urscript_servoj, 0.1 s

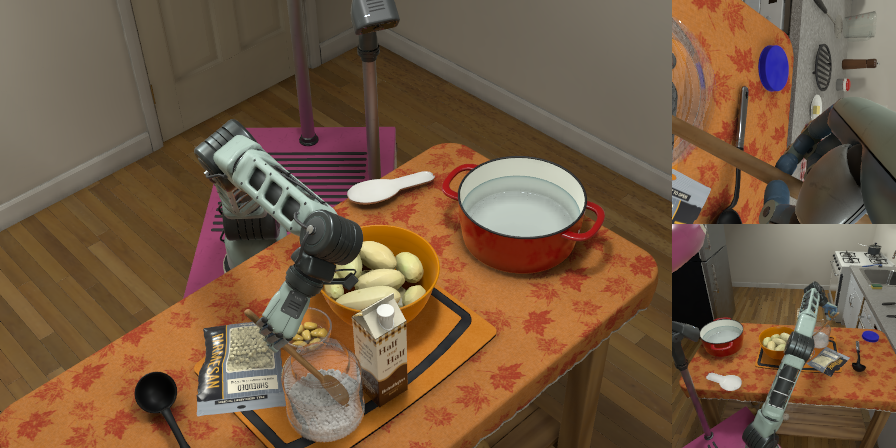R joints -3 30 40 59 -64 93 27, 925 95 1120, -19 -57 -80, 98 -14 -13, 1, tips 15 28 91, 15 46 92, 5 38 53, -9 36 47, -18 35 43. Camera 2018 375 2369, -74 -10 -67, -8 99 -7
servoj([-0.0597, 0.5320, 0.7010, 1.0259, -1.1104, 1.6284, 0.4699])
rq_move(250)
set_thumb([0.015, 0.028, 0.091])
set_index([0.015, 0.046, 0.092])
set_middle([0.005, 0.038, 0.053])
set_ring([-0.009, 0.036, 0.047])
set_little([-0.018, 0.035, 0.043])

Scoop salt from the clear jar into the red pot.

servoj([-0.0382, 0.5290, 0.7173, 1.0345, -1.0673, 1.6053, 0.4916])
rq_move(255)
set_thumb([0.017, 0.047, 0.078])
set_index([0.020, 0.028, 0.078])
